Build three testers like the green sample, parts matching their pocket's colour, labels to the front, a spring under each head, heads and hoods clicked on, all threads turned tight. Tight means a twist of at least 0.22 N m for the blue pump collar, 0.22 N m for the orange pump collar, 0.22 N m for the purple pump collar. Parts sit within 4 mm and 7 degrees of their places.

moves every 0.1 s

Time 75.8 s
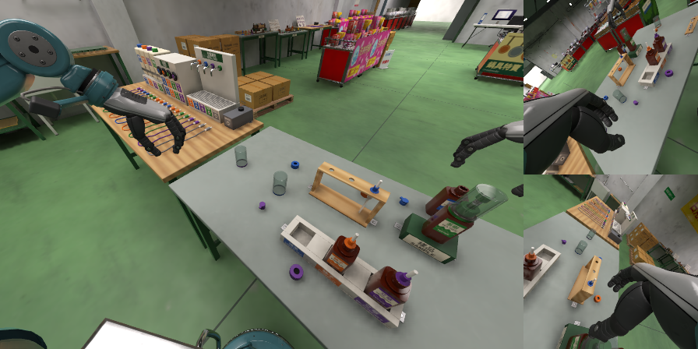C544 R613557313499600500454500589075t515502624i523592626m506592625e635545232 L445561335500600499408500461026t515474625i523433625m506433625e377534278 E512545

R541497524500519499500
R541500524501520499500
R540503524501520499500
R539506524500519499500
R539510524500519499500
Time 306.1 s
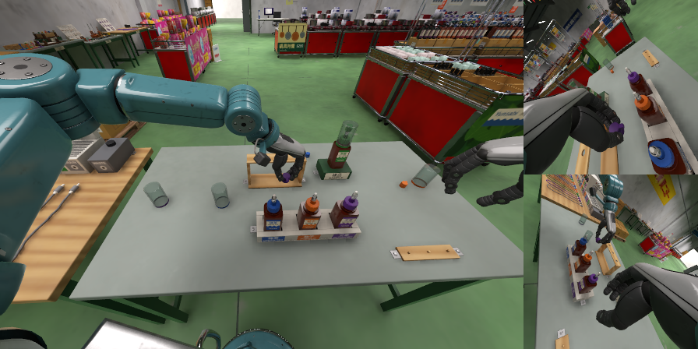C544 R597561303500600500432500573030t515524624i524569626m506569626e636531221 L521582336499600500409499459013t515469624i524441626m506440625e429524314 E512545

L550484500501501499500t503482494i497512495e548493504
L550486497501501499500t503480494i497512495m500508497e547491500
L550487494t503478493i497513495
L550491491500502500500
L549495487
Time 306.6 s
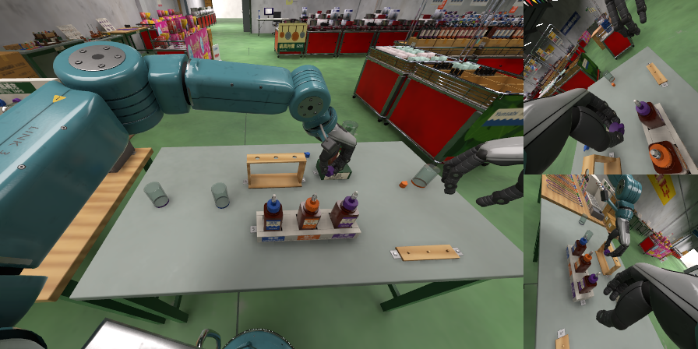C544 R597561303500600500432500573030t515524624i524569626m506569626e636531221 L549575334499600500408499461013t515469624i524441626m507440625e455521314 E512545

L544502483501501499500m499509496
L536510481501501499500e533512493
L523516486e521520497
L511517493e509521500
L503511497e502513501
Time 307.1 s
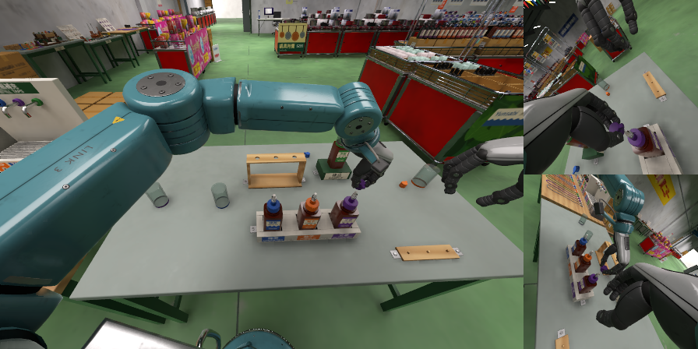C544 R597561303500600500432500573030t515524624i524569626m506569626e636531221 L565581326500600500407500462013t515469624i524441626m506441625e470529312 E512545

hold
hold
L500500501500501500500
hold
hold
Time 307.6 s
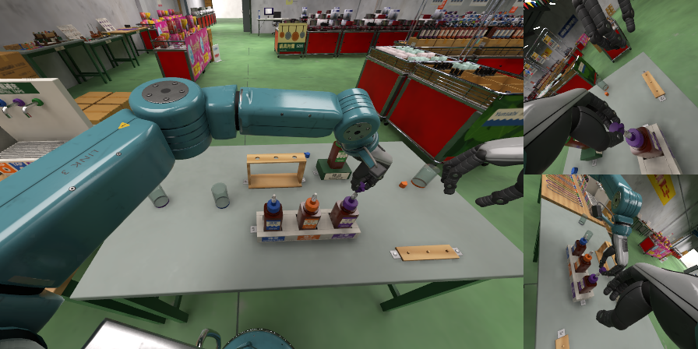C544 R597561303500600500432500573030t515524624i524569626m506569626e636531221 L565582326500600500407500463013t515469624i524441626m506441625e470530312 E512545

L500503499500499500500
L500505499501498500500e500506501
L500506499e500511502
L500506500e500509501
L500505501e500505500
